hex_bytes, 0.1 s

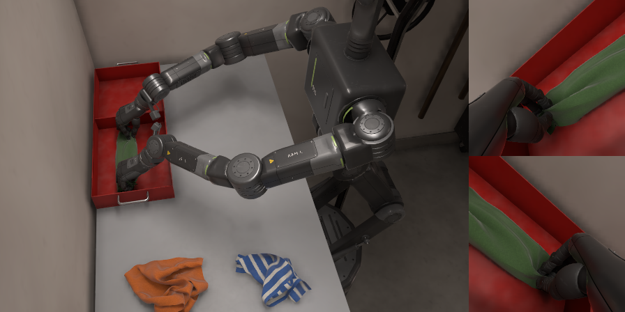R -366 1207 1043, -8 100 -3, -97 -8 -25, 0, tips 15 38 125, 21 52 126, 1 51 125, -13 47 122, -28 49 109. L -331 1207 842, -9 100 -1, 99 9 10, 0, tips 16 -53 119, 24 -61 127, 3 -56 125, -13 -52 122, -28 -53 109. Base. Camera 1234, 0 79 62, 100 0 0

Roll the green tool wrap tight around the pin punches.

7FC8297E17F37FF800FFF8008008008008008008008008008008008008008008007FB7E27DE80C7FF801FFF800800800800800800800800800800800800800800800800800800
